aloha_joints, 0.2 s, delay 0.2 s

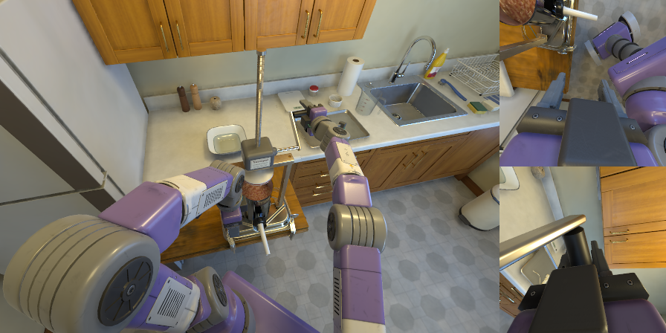R joints -33 72 -21 42 -77 -23 -15, 725 237 457, 68 72 -16, 12 11 99, 32. L joints 54 -21 43 141 -7 50 -53, 244 236 346, 0 -1 -100, -71 -71 1, 64. Torso joints 399. Camera 35 41 967, 53 33 -78, 53 -85 0
[0.943, -0.360, 0.753, 2.466, -0.122, 0.877, -0.922, 0.68, -0.579, 1.253, -0.375, 0.742, -1.351, -0.399, -0.255, 0.34, 0.399]

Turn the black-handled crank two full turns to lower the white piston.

[0.940, -0.364, 0.754, 2.467, -0.119, 0.878, -0.921, 0.68, -0.670, 0.887, -0.413, 1.229, -1.216, -0.460, -0.470, 0.26, 0.398]
